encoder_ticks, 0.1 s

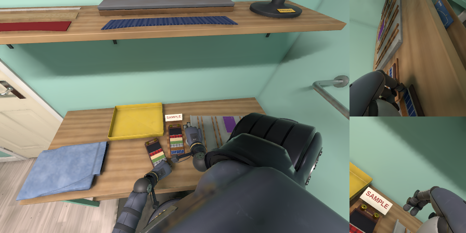R joints -24 54 -40 129 -49 -85 106, 329 -342 176, 41 -29 -87, 71 -49 50, 60, tips 15 9 124, 24 84 125, 6 84 125, -10 40 66, -21 39 59. L joints 5 3 -59 79 29 -34 -72, 324 -156 14, 47 -18 -87, 27 96 -5, 62, tips 14 7 124, 14 -97 126, 6 -43 70, -10 -41 62, -21 -39 56. Torso joints 871. Base. Head -42 52. Camera 106 -50 795, 46 -41 -79, -67 -74 0
1770,2665,1597,3510,1491,1084,3250,60,15,9,124,24,84,125,6,84,125,-10,40,66,-21,39,59,2106,2086,1382,2952,2376,1661,1231,62,14,7,124,14,-97,126,6,-43,70,-10,-41,62,-21,-39,56,871,0,0,2048,1569,2639

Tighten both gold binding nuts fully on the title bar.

1770,2666,1597,3510,1491,1085,3250,60,15,9,124,24,84,125,6,84,125,-10,41,65,-21,39,59,2104,2080,1384,2947,2360,1656,1235,63,14,7,125,14,-99,126,6,-43,70,-10,-41,62,-21,-39,57,871,0,0,2048,1569,2638
